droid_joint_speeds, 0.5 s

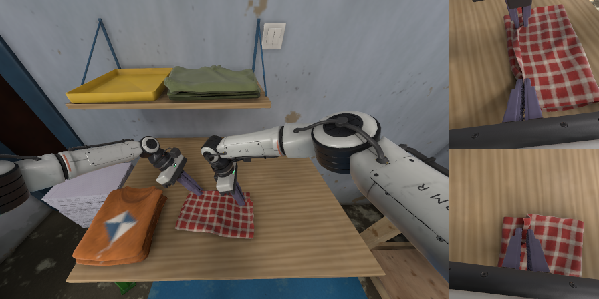R joints 92 -4 -121 64 -78 86 -18, 472 -64 862, -10 -37 -92, -99 14 5, 10. L joints 78 36 -100 70 127 -60 -80, 511 104 863, -14 -60 -79, -99 16 5, 3. Torso joints 406. Base. Head 0 40. Camera 155 0 1384, 77 0 -64, 0 -100 0

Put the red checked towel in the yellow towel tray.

[0.01, 0.00, -0.01, 0.03, -0.03, -0.02, 0.03, 0.80, 0.00, 0.00, 0.00, 0.00, 0.00, 0.00, 0.00, 0.96, 0.000, 0.000, 0.000, 0.000, 0.00, 0.00]
